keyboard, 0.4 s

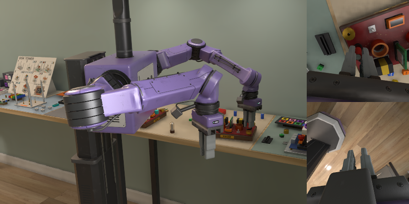R 132 416 894, 0 100 0, 35 0 -94, 16. L 400 537 1430, 0 100 0, -60 0 80, 14. Base. Camera 600, -1 28 96, 100 5 0

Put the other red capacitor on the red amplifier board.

L> f7 x14
